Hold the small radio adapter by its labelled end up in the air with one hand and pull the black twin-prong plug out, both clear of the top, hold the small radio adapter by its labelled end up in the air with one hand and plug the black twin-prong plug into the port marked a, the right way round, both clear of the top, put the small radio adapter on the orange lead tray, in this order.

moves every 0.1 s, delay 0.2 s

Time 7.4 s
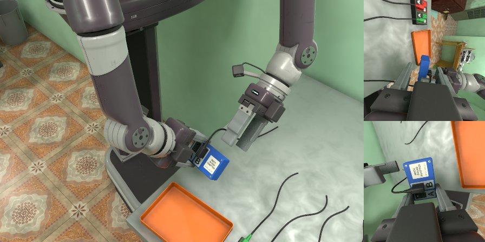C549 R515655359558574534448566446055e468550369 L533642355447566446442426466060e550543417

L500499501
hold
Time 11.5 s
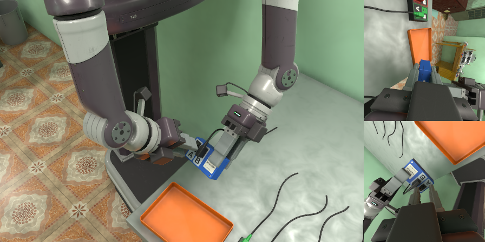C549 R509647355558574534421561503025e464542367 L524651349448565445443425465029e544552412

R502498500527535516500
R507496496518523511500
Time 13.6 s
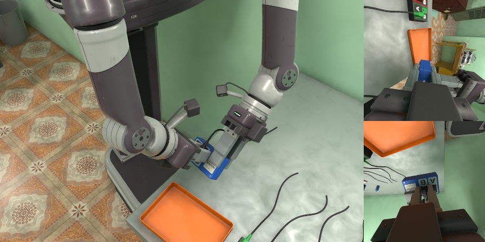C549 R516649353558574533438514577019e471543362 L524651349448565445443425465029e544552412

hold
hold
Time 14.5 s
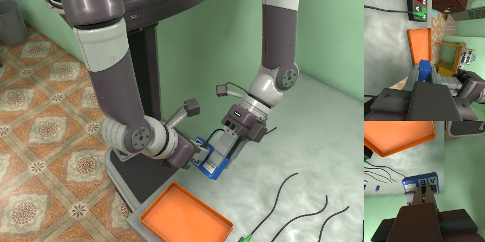C549 R516648353557575534437514577010e471543362 L524651349447565445444425465029e544552412

R493491498501499502500
R493490497501498502500
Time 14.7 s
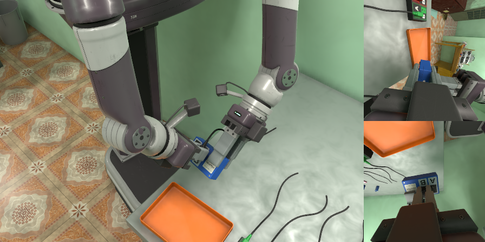C549 R516648353557575534437513576010e471542362 L524650348447565445444425465029e544552412

R493491498501498502500
R494494501500499501500
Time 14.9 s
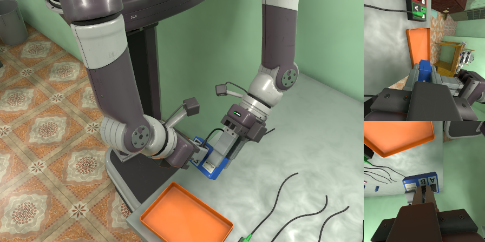C549 R515647352555576535436512576010e470541362 L524651349447565445444425465029e544552412

R493497505499501499500
R492500510500502497500
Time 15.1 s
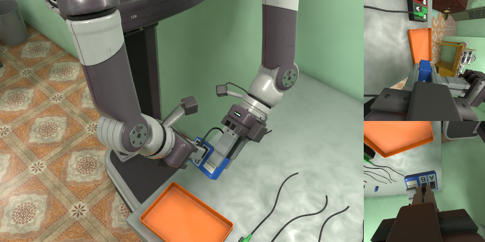C549 R513645352554576536435511575010e470539362 L524651349448565445443425465029e544552412

R492502514
R496504512500501498500
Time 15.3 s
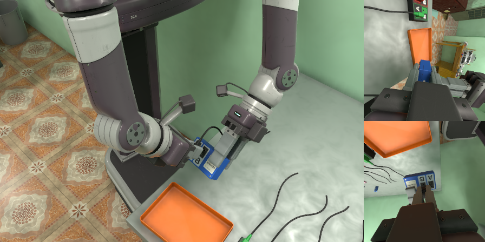C549 R512644352554576535435512575010e468538362 L524651349448565446443425465029e544552412

R500504508
R501503505
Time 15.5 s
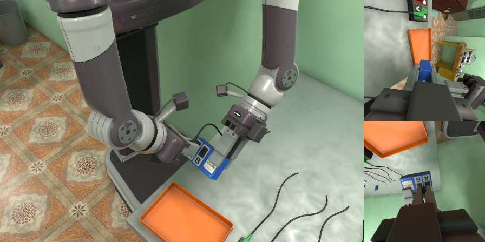C549 R510645355556575535436512576010e467539363 L524651349448565445443425465029e544552412

R501501502
hold
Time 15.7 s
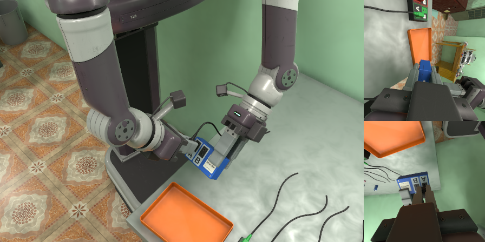C549 R510646356557574534437513577010e467539363 L524651349448565445443425465029e544552412

hold
hold
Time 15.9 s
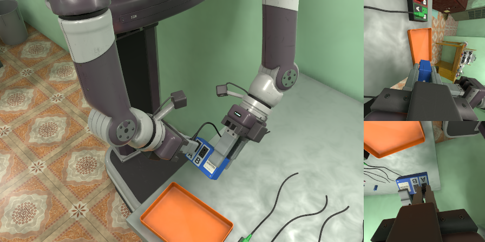C549 R510646357557574534437513577010e467540363 L524651349448565445443425465029e544552412

R500500502
R501502503
R502503503
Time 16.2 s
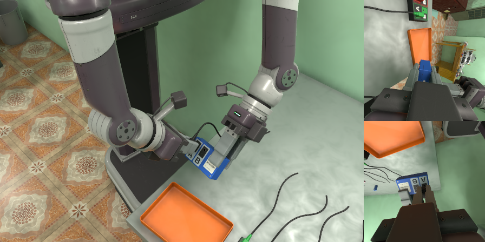C549 R510646357557574534437513577010e467540363 L524651349448565445443425465029e544552412

R503503503499501499500
R504504504
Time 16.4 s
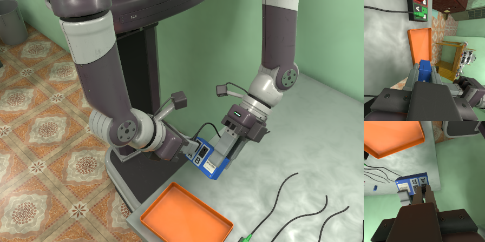C549 R510647357557574534437513577010e467540363 L524651349448565445443425465029e544552412

R505506505499502498500
R506507505498503497500
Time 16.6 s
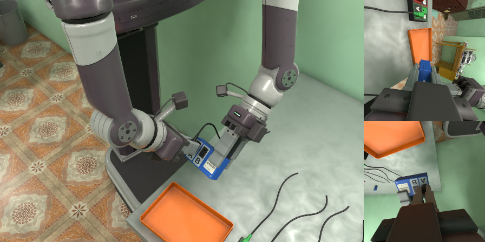C549 R511648357558574533438514577010e468541363 L524651349448566446443426465029e544552412

R506506505498503496500
R504504504498502497500
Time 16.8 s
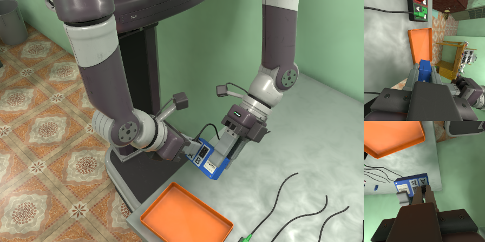C549 R512649358560573532439516578010e468542364 L525652349448566446442426466029e544552412

hold
hold
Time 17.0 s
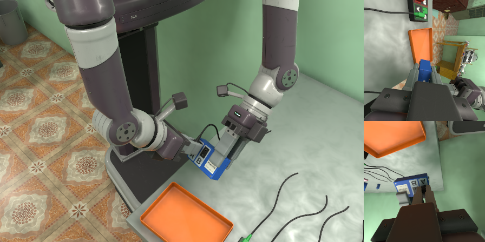C549 R513650358562572530441519579010e468543364 L525652349448566446441426466030e544552412

hold
R504504503500501499500
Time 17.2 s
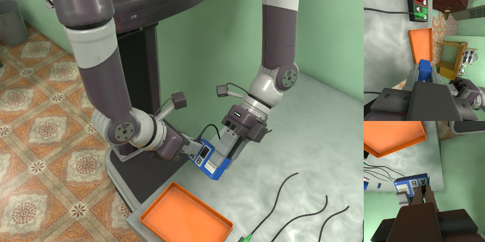C549 R513650358563572529442519579010e467543365 L525652349448566446442426466030e544553412

R505506505499502498500
R506507505498503497500
R506507505498503497500
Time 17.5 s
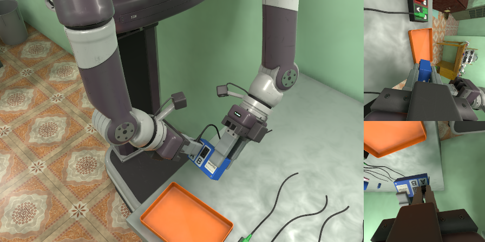C549 R513650358563572529442520579010e467544365 L525652349448566446441427466030e544553412

R506508506499502497500
R506508506499502498500
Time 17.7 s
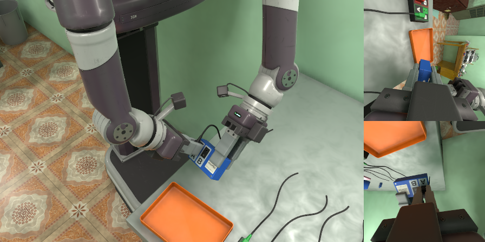C549 R513651359566571527444522580010e467545365 L525652349449567446441427466030e544553412

R506507505499502498500
R505505504499502499500 L497493499500498504500
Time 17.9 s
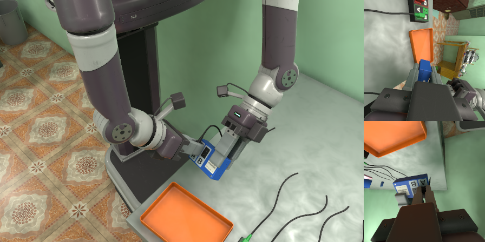C549 R514652359568569525446524580010e467546365 L525652349449567446440427466030e544553412

R504504504499501499500
hold
